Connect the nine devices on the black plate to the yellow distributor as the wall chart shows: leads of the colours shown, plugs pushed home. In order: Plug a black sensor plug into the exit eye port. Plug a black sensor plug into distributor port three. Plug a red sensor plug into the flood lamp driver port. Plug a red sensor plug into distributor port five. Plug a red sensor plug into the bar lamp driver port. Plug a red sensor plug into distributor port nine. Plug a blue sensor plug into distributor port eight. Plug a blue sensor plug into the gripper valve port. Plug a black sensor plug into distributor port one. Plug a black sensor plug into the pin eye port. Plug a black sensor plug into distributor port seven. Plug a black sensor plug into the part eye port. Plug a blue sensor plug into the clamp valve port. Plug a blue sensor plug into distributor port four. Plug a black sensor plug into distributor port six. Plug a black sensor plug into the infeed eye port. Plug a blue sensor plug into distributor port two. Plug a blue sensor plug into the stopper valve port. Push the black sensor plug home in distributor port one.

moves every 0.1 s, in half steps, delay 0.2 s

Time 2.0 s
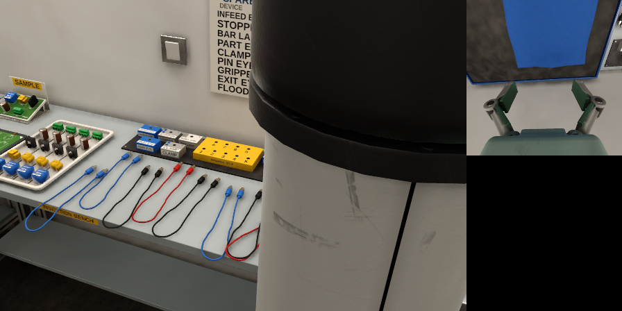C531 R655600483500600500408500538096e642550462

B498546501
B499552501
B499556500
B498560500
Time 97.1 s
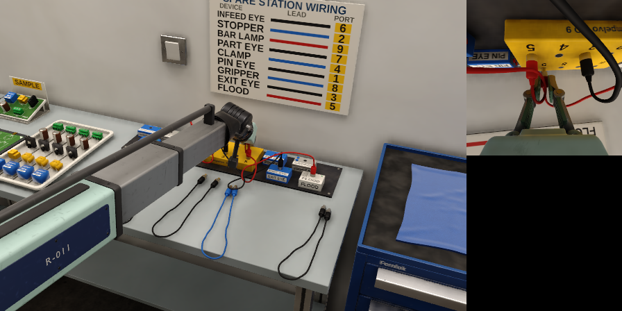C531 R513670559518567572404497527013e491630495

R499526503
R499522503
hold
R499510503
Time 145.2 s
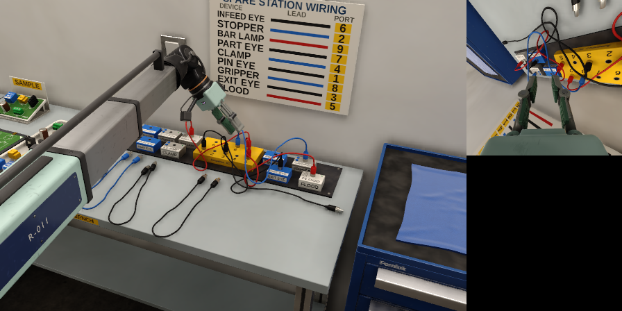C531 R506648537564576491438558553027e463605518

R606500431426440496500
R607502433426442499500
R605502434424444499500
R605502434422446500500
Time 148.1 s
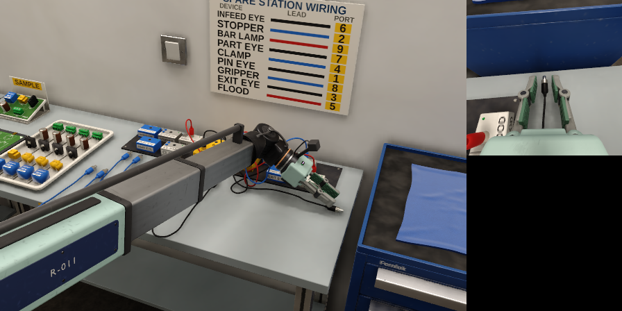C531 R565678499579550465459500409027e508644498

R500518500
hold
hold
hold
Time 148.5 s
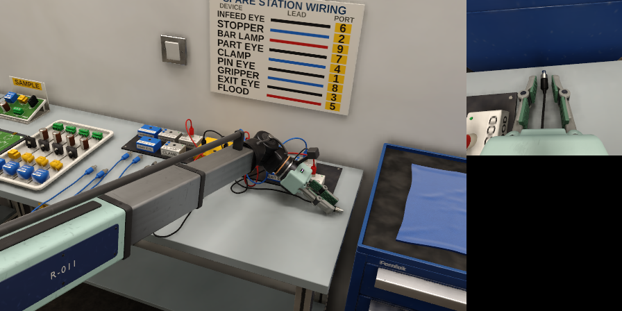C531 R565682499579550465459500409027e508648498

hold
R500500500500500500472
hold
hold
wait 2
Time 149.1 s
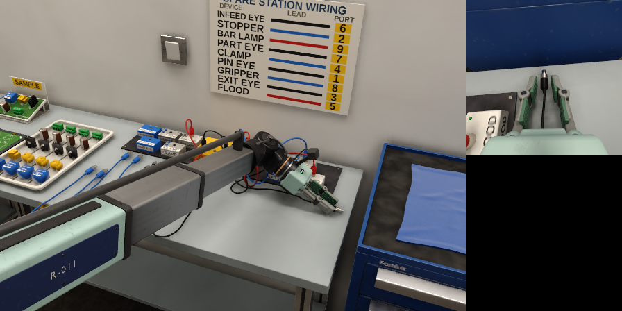C531 R565682499579550465459500409014e508648498

hold
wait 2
R497482502
R492462502
R485430506502504503500
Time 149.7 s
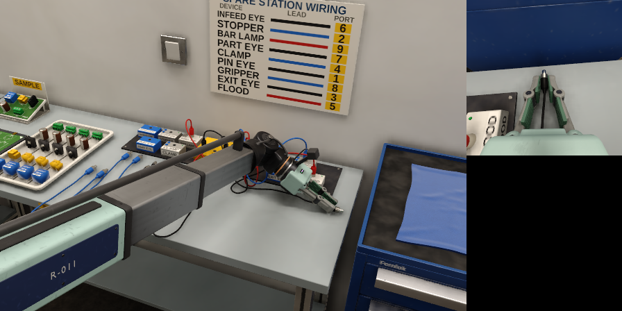C531 R565682499579550465459500409013e508648498

R481404506506512510500
R474386508514528524500
R469378506521542537500
R457382506530554545500
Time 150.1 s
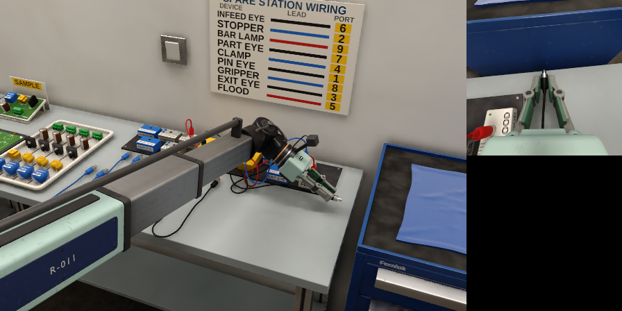C531 R562668500574555462454500411013e508634500

R444390502538560550500
R421410499544564549500
R405432499547564547500
R399458520551564542500
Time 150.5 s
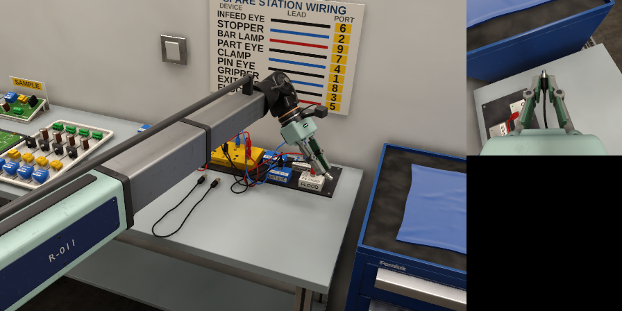C531 R554651500545578457429501429013e515607504

R405476552556564537500
R427488585560566533500
R447496608561566527500
R466498623563566522500
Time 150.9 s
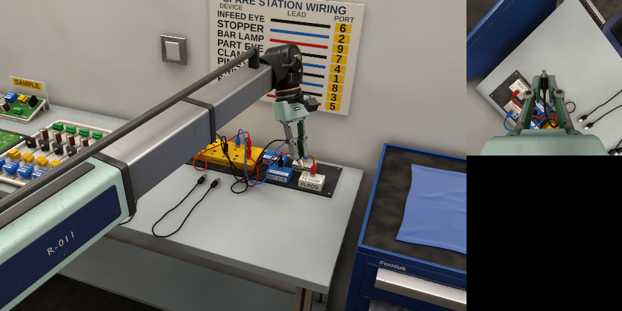C531 R540645506514595473409502458013e518593501

R476500628566564515500
R483502632568564510500
R484504631569566504500
R488518629568566498500
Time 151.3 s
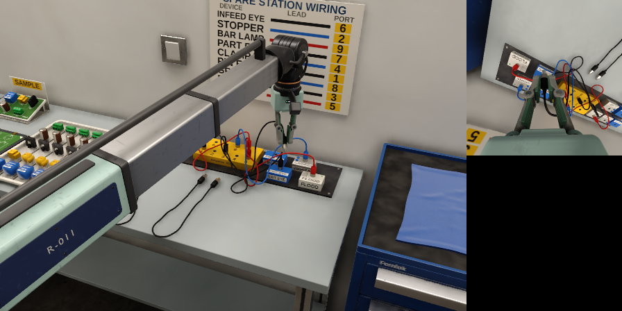C531 R535645526501600505400501492013e520591502

R488534622567564492500
R491562602556554489500
R493586577544542489500
R497594548530526492500
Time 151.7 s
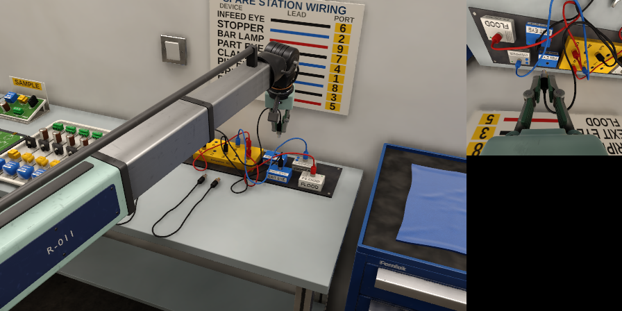C531 R533649545511592537404501527013e514598503

R499588526
R500566512508506498500
R499546503
hold
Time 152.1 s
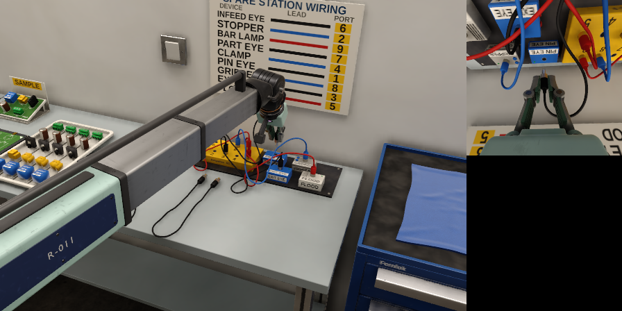C531 R533663551519586547407500537013e509613503

R500512500
hold
hold
hold
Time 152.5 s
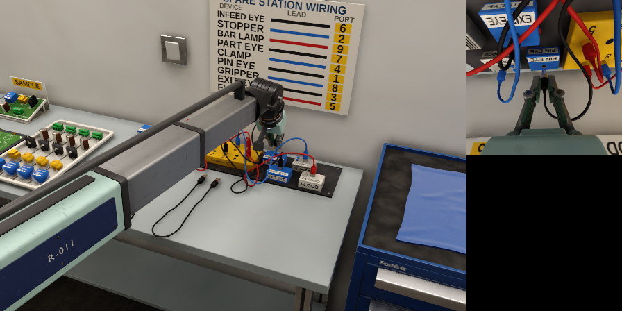C531 R533666552519586547407500538013e509616503

R500506500
R500512500
R500518500
R500520500
R500522500
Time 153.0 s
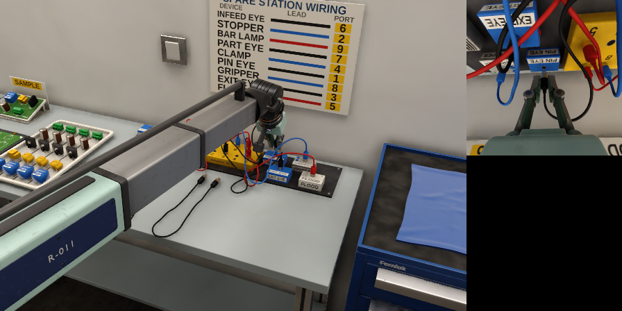C531 R533668552519586547407500538013e509617503

R500524500
R500526500
R500530500
R500528500
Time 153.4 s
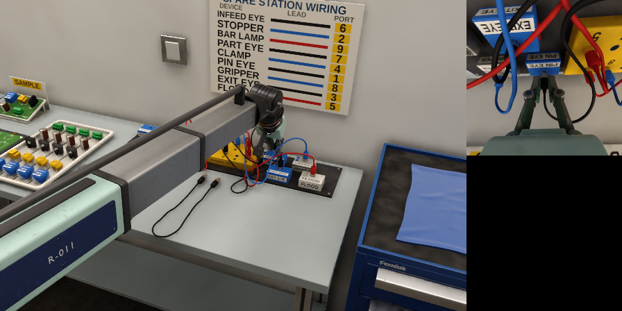C531 R533670552519586547407500538013e509620503

R500528500
hold
hold
R500510500
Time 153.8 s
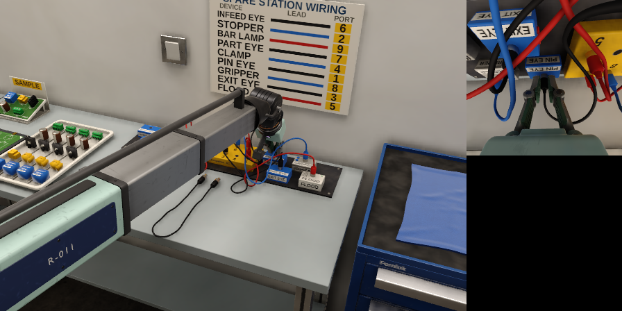C531 R533672552520585548407500538013e509622503

R500504500
R500498500
R500496500
R500494500
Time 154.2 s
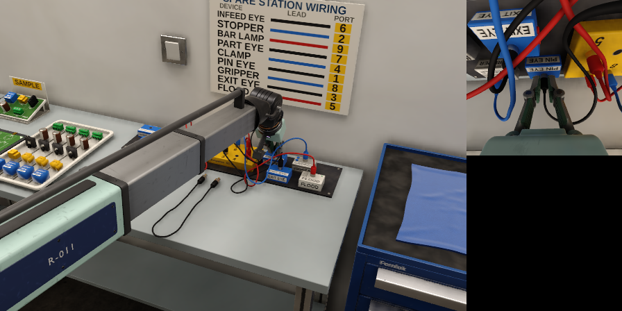C531 R533672552519586548407500538013e509621503

R500496500
R500502500
R500506500
R500508500
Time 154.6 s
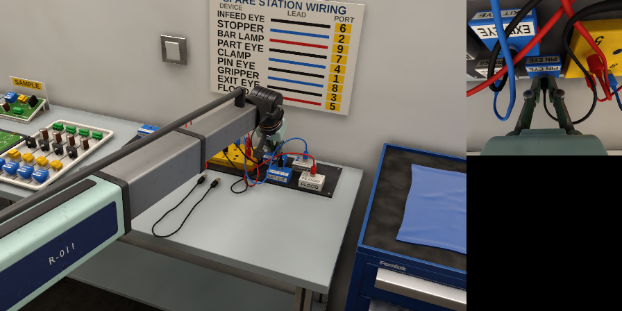C531 R533672552519586547407500538013e509621504

hold
hold
R500508500498500501514
hold
hold
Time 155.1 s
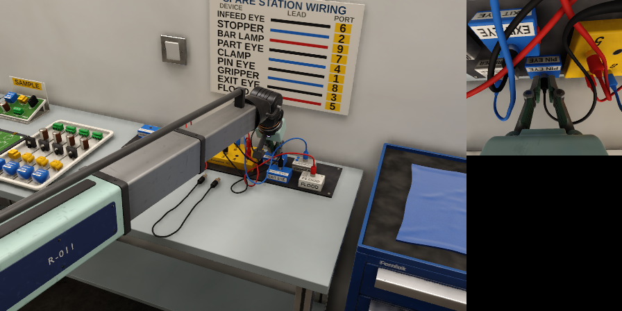C531 R533672552519586547407500538013e509621503

hold
hold
hold
hold
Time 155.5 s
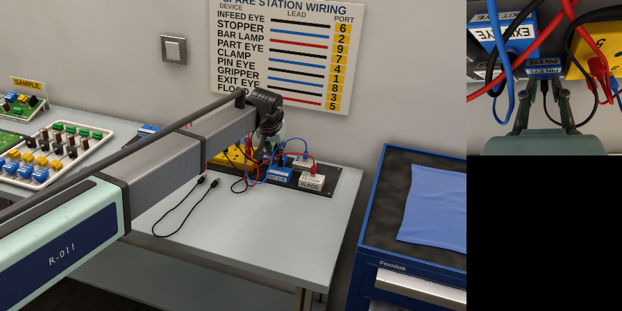C531 R533673552519586547407500538027e509622504

hold
R497482495
R496460489
R492424482
R490398474501496497500
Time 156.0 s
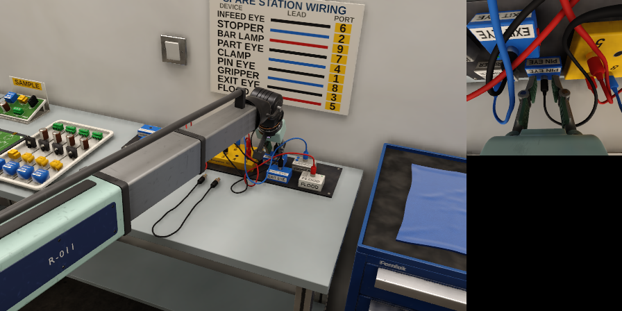C531 R532672551519587547407500538027e509620503

R481386467500476484500
R472390463497452467500
R462410462496430452500
R453432462494418441500
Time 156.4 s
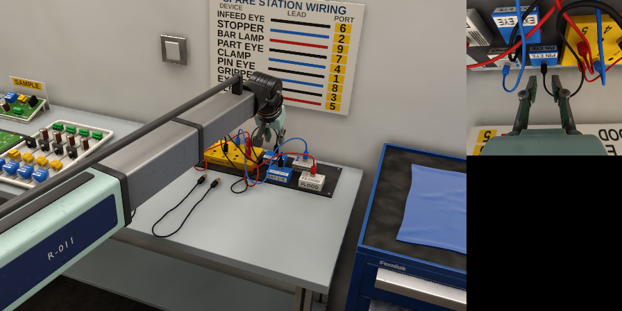C531 R530656547519586548405504532027e506606497

R445456460492412433500
R440474458490412430500
R436488460488412426500
R434496461487414425500
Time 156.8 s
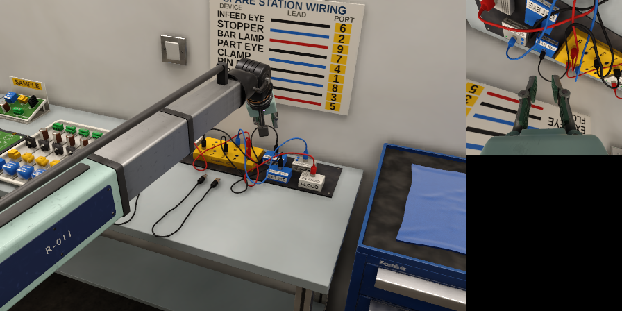C531 R523645541523581554407535489027e496601487

R433502462486416423500
R432502461485418421500
R432504461484418419500
R432506461483420418500
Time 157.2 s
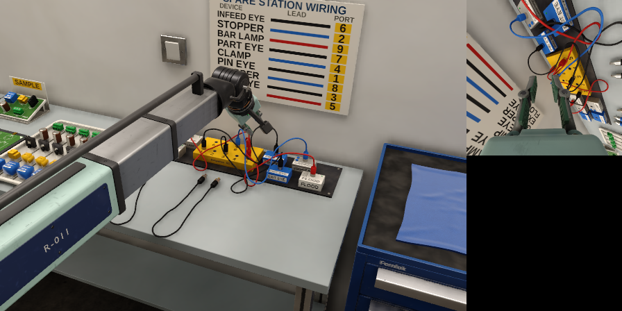C531 R512645535528574561444564448027e483604477

R432510461482424416500
R434514461481426414500
R435524463477428412500
R442534466476432410500
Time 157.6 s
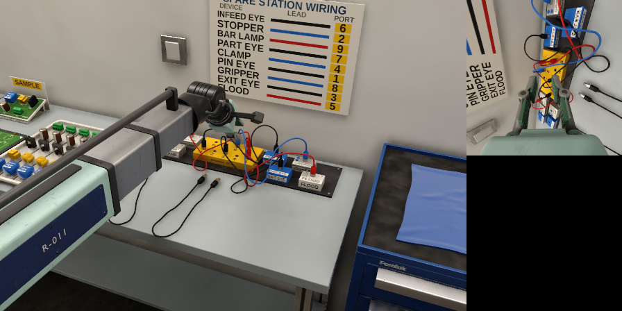C531 R502646529532566568503571429027e471609466

R449546471476434408500
R456556475476436408500
R466566480476442413500
R475572484478448421500
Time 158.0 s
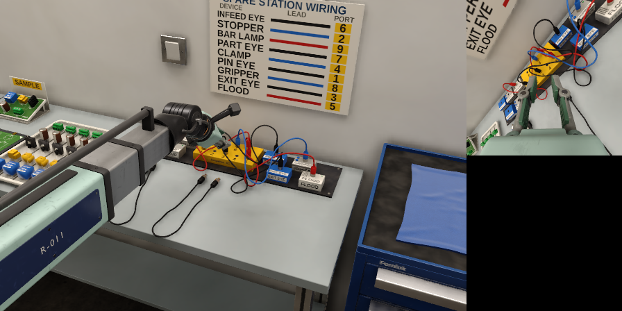C531 R492651523537558573560545434027e461618458

R483576491482462439500
R491574496488474459500
R496560498
R499542498497494490500
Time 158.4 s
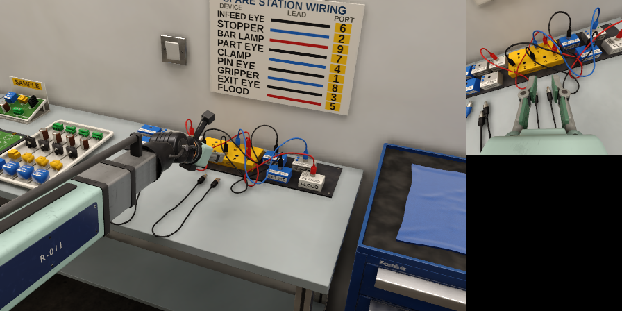C531 R488663521539551576587507451027e457631455

hold
R500510500499500498500
hold
hold
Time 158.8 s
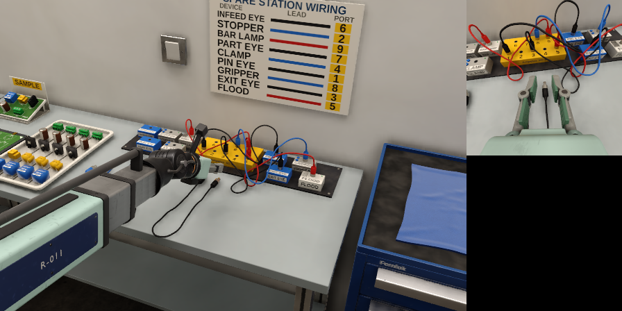C531 R488669521540550577589500454027e457636454

hold
hold
R500512500
R500522500
R500536500
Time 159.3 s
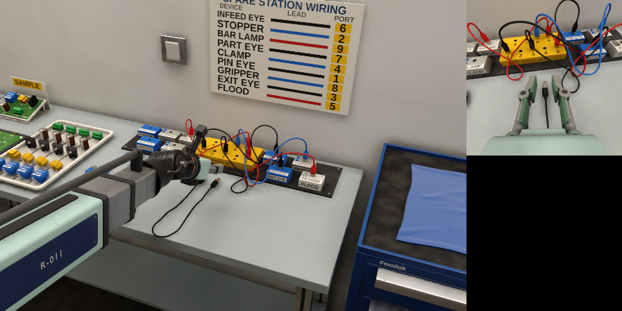C531 R488669521540550577589500454027e457636455

R500544500
R499548498
R499548498
R499540498
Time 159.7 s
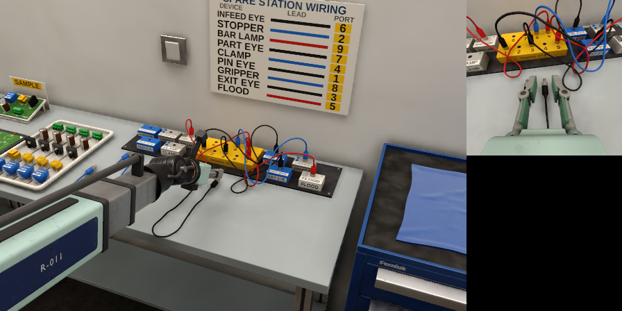C531 R488675521540550577589500454027e457641455

R500530500
R500518500
hold
hold
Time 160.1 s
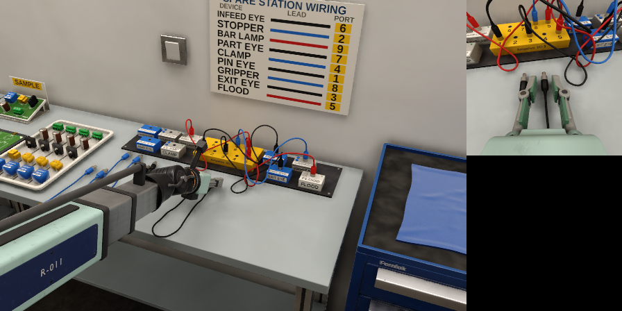C531 R488681521540550577589500454027e457646455

hold
R500500500498502501472
hold
hold
R500500500500500500500
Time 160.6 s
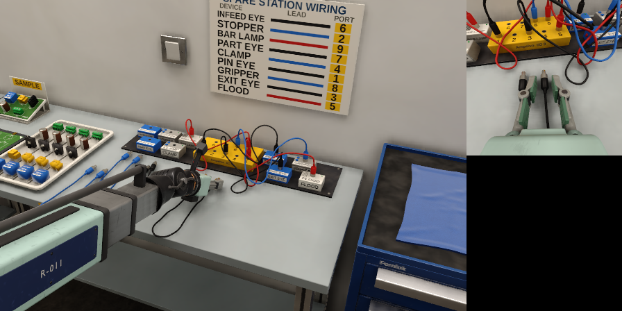C531 R488682521540550577589500454025e456646455

hold
hold
hold
hold
